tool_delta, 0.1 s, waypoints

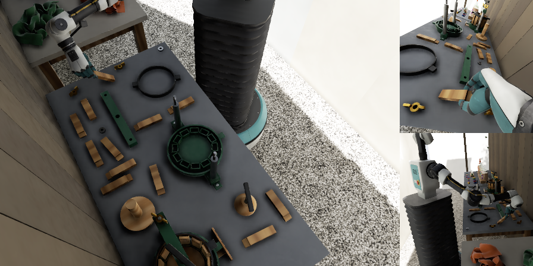R -463 1026 867, 29 95 10, 35 0 -94, 14, tips 15 26 124, 15 66 125, 6 44 72, -10 40 64, -22 39 58. Base. Camera 1104, -1 87 48, 100 1 0

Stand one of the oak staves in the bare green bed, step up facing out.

R532499493500518500496t500503499i500498499m500500501r500500500l500500500 B500500500
